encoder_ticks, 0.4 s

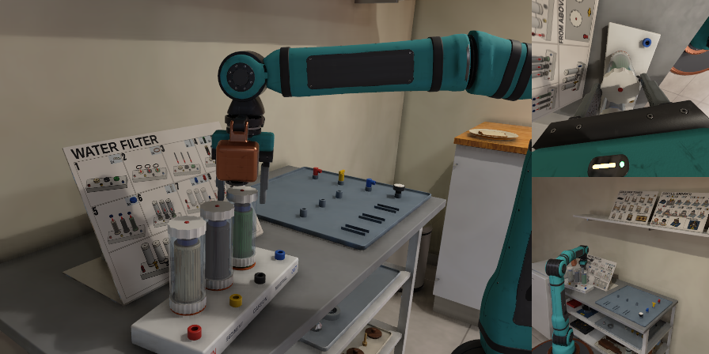R joints -27 -9 104 0 84 -95, 513 235 179, 0 1 -100, -84 -54 0, 68. Camera 10 891 461, 54 -79 -28, -82 -57 4
1736,1951,3235,2051,3002,966,68

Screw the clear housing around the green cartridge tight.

1737,1951,3235,2050,3004,964,51
